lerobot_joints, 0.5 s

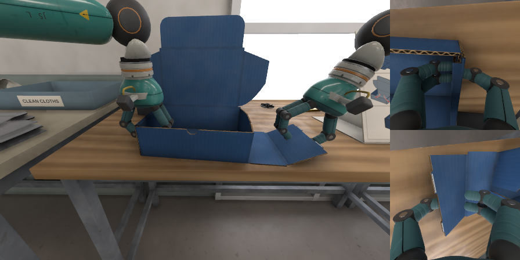R joints 57 69 -36 101 90 -75 -45, 497 -239 21, 5 40 -92, 12 91 40, 32, tips 0 -25 129, 12 24 131, -12 24 131. L joints 89 48 -68 96 -104 86 150, 516 106 18, 5 -1 -100, 13 99 0, 4, tips 0 12 128, 12 -10 128, -12 -10 128. Torso joints 417. Base. Head -1 26. Camera 191 -1 199, 90 -1 -44, -2 -100 0
{"right_j1.pos": 57.4, "right_j2.pos": 68.5, "right_j3.pos": -36.1, "right_j4.pos": 101.0, "right_j5.pos": 90.3, "right_j6.pos": -74.8, "right_j7.pos": -45.3, "right_grip.pos": 25, "right_thumb_x.pos": 0.0, "right_thumb_y.pos": -24.8, "right_thumb_z.pos": 129.5, "right_index_x.pos": 11.5, "right_index_y.pos": 24.1, "right_index_z.pos": 131.0, "right_middle_x.pos": -11.5, "right_middle_y.pos": 23.6, "right_middle_z.pos": 130.7, "left_j1.pos": 89.2, "left_j2.pos": 47.8, "left_j3.pos": -67.7, "left_j4.pos": 96.4, "left_j5.pos": -104.2, "left_j6.pos": 85.9, "left_j7.pos": 149.6, "left_grip.pos": 4, "left_thumb_x.pos": 0.0, "left_thumb_y.pos": 12.1, "left_thumb_z.pos": 127.8, "left_index_x.pos": 11.5, "left_index_y.pos": -9.5, "left_index_z.pos": 128.3, "left_middle_x.pos": -11.5, "left_middle_y.pos": -9.6, "left_middle_z.pos": 128.2, "t1.pos": 416.5, "forward.pos": 0.0, "left.pos": 0.0, "turn_left.pos": 0.0, "pan.pos": -0.9, "tilt.pos": 25.9}

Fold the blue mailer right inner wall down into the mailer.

{"right_j1.pos": 73.8, "right_j2.pos": 62.1, "right_j3.pos": -44.1, "right_j4.pos": 103.5, "right_j5.pos": 84.2, "right_j6.pos": -88.1, "right_j7.pos": -29.3, "right_grip.pos": 25, "right_thumb_x.pos": 0.0, "right_thumb_y.pos": -24.4, "right_thumb_z.pos": 129.7, "right_index_x.pos": 11.5, "right_index_y.pos": 24.4, "right_index_z.pos": 131.1, "right_middle_x.pos": -11.5, "right_middle_y.pos": 23.8, "right_middle_z.pos": 130.8, "left_j1.pos": 88.6, "left_j2.pos": 47.1, "left_j3.pos": -68.2, "left_j4.pos": 95.4, "left_j5.pos": -104.7, "left_j6.pos": 85.2, "left_j7.pos": 149.2, "left_grip.pos": 0, "left_thumb_x.pos": 0.0, "left_thumb_y.pos": -0.9, "left_thumb_z.pos": 121.3, "left_index_x.pos": 11.5, "left_index_y.pos": -0.7, "left_index_z.pos": 124.1, "left_middle_x.pos": -11.5, "left_middle_y.pos": -0.9, "left_middle_z.pos": 123.9, "t1.pos": 417.0, "forward.pos": 0.0, "left.pos": -0.1, "turn_left.pos": 0.0, "pan.pos": -0.9, "tilt.pos": 25.9}
